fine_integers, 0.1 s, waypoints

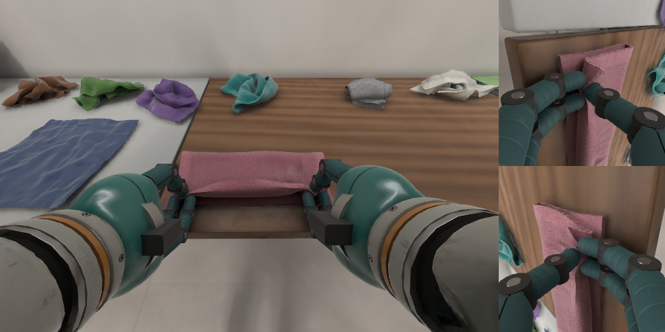R 337 -96 829, 74 0 -67, -67 0 -74, 0, tips 0 -10 146, 12 5 147, -12 6 146. L 333 97 826, 74 -1 -67, 67 0 74, 0, tips 0 10 146, 12 -5 146, -12 -5 146. Base. Head 0 45. Camera 189 0 1034, 71 0 -71, 0 -100 0
33737,-9638,82921,-17332,17287,-7650,0,0,-983,14636,1151,474,14663,-1152,567,14630,33271,9727,82584,17281,17170,7549,0,0,1021,14633,1152,-484,14596,-1151,-471,14632,0,0,0,9,7854

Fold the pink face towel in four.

33783,-9651,82995,-17326,17294,-7655,0,0,590,13883,1151,-434,14233,-1152,-349,14209,33284,9769,82586,17278,17178,7556,0,0,-548,13884,1151,337,14195,-1152,440,14210,-2,43,0,13,7852
